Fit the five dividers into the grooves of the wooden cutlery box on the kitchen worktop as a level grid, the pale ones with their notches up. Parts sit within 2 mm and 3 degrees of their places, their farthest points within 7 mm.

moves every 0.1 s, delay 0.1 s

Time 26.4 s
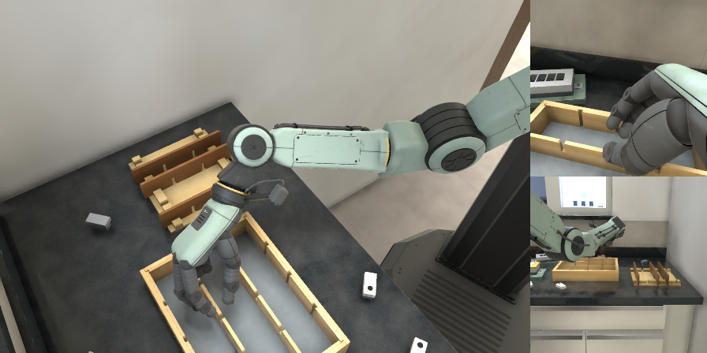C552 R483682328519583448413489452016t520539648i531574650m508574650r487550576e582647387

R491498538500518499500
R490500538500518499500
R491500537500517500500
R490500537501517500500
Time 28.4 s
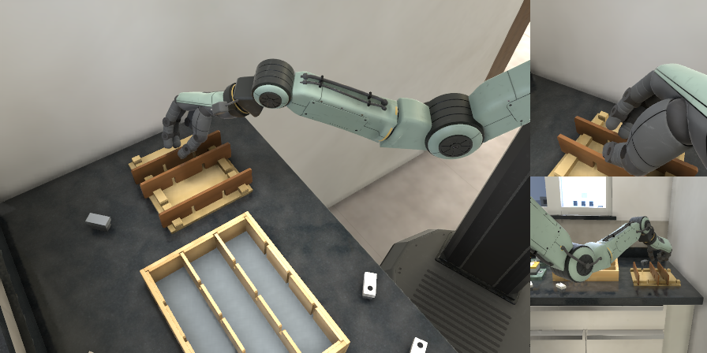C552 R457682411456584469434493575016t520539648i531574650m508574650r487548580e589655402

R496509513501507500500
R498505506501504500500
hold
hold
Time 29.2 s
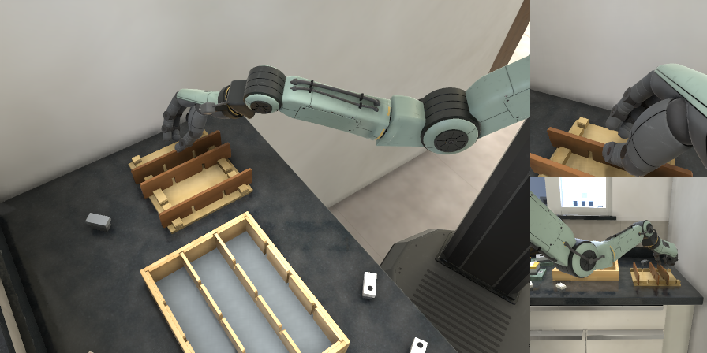C552 R454686418453585475443492582016t520539648i531574650m508574650r487548580e587653402

R501515499
R501516500
R500514500
R500511500
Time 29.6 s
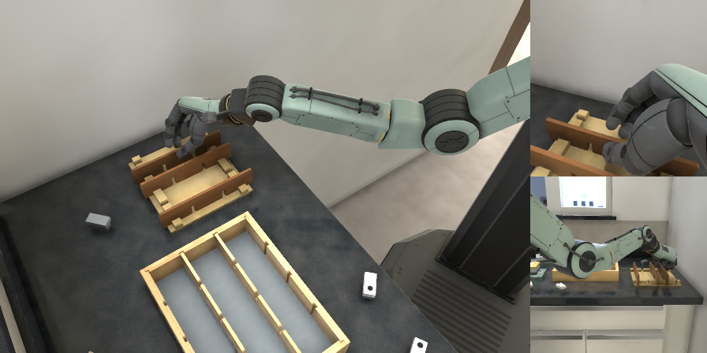C552 R454692418453585475443492582016t520539648i531574650m508574650r487548580e587653402

R500506500
hold
hold
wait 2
Rt500502501i500496500m500497500
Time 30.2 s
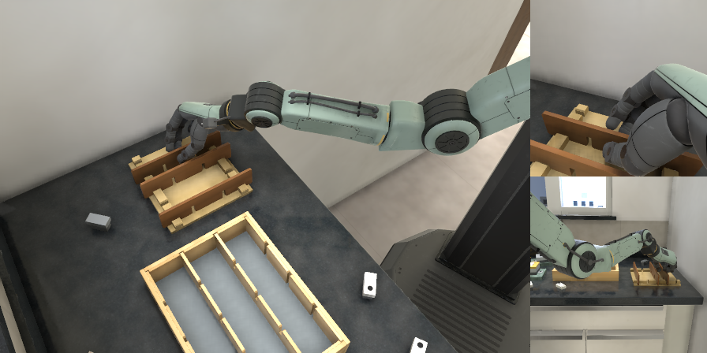C552 R454695418453585475443492582016t520539648i531574650m508574650r487548580e587653402

Rt500503501i500494500m500495500
Rt500504500i500494500m500495500
Rt500506500i500494500m500495500
Rt499505500i500494500m500495500
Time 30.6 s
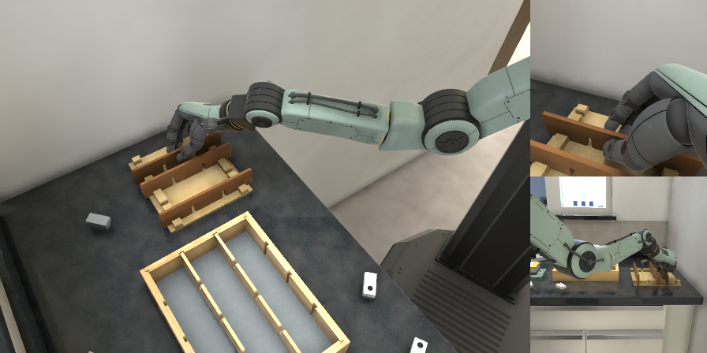C552 R454695418453585475443492582007t520542649i531568650m508569650r487548580e587653402

Rt499503500i500496500m500495500
Rt500505498i499496498m500499499
Rt501513495i498494497m500496497r500501498
Rt502521493i498491496m499493496r500500496
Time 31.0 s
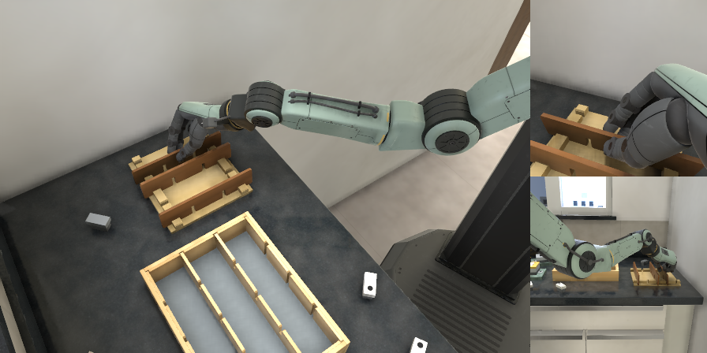C552 R454695418453585475443492582002t520544649i531565650m508566650r487548579e587653402

Rt502522492i497489496m499491496
R501496500r500500497
R501489500r500500497
R500481500r500500497
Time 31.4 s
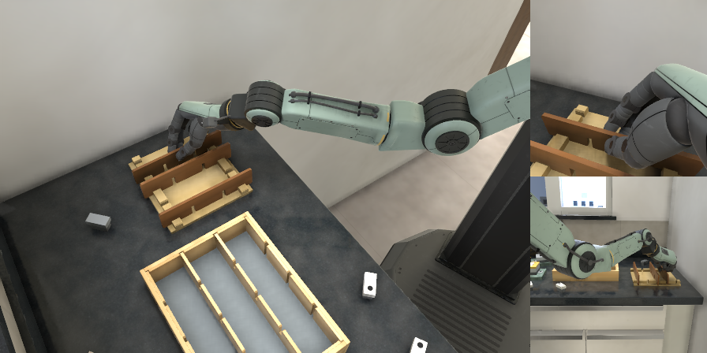C552 R454694418453585475443492582001t519546649i530565650m508565650r487549575e587653402

R500473500r500501497
R501468497r500501497
R502466493499500499500
R506472482r500501497
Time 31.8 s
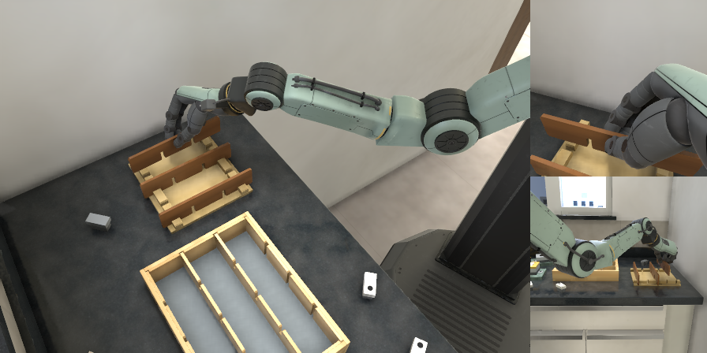C552 R455682417453585475443493582000t519546649i530565650m508565650r487549571e587653402

R511482467500500500500
R515493457
R517498453r500502499
R517500452
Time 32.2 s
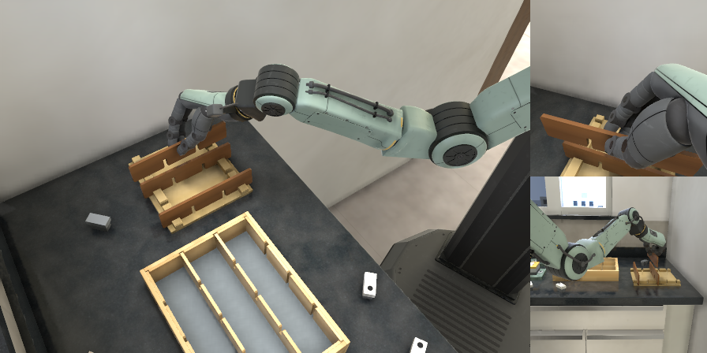C552 R461675403453585475443493582000t519546649i530565650m508565650r487550568e589655396

R517501453
R516501453
R516501453499501499500
R517500452
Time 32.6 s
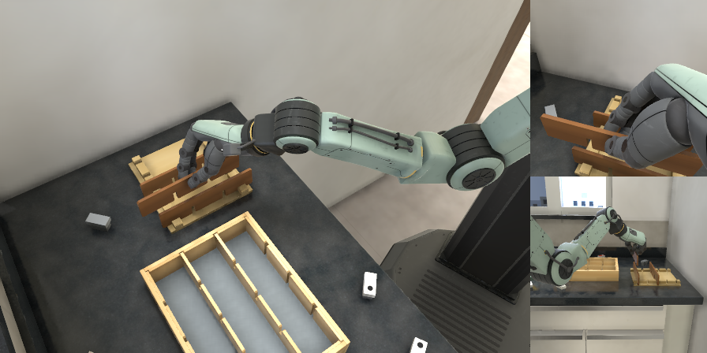C552 R469675382453585475444493582000t519546649i530565650m508565650r487552568e595660387

R517501452
R517501454
R516501455
R515505458
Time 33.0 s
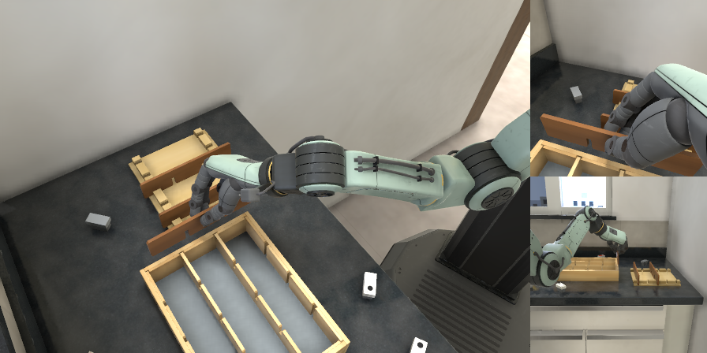C552 R477675361453585475444494583000t519546649i530565650m508565650r487552568e599662378

R513510463
R510511472
R507509481500500500500
R504506490
